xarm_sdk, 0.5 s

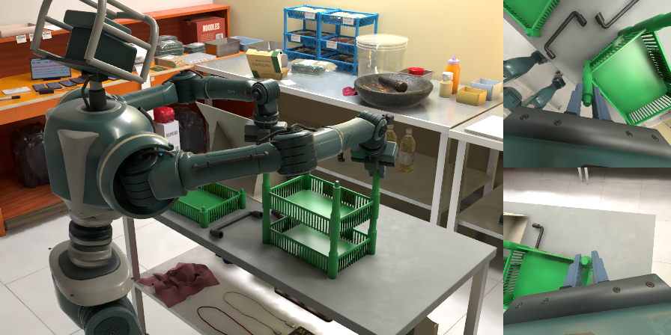R 690 -219 1101, 47 34 -82, 59 -81 1, 18. L 465 -18 1100, 0 -1 -100, 77 -64 1, 18. Base. Camera -287 -1273 1726, 45 80 -40, 87 -50 -1
right.set_servo_cartesian([690.1, -219.4, 1100.8, 179.4, -35.4, 36.6])
right.set_gripper_position(137)
left.set_servo_cartesian([465.3, -18.0, 1099.9, 179.7, 0.3, 50.2])
left.set_gripper_position(138)
base.move(0.0, 0.0, 0.0)

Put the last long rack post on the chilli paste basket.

right.set_servo_cartesian([690.5, -219.9, 1084.7, 180.0, -35.1, 36.3])
right.set_gripper_position(0)
left.set_servo_cartesian([465.6, -18.3, 1098.8, 179.5, 0.3, 50.1])
left.set_gripper_position(0)
base.move(-0.1, -0.1, 0.0)
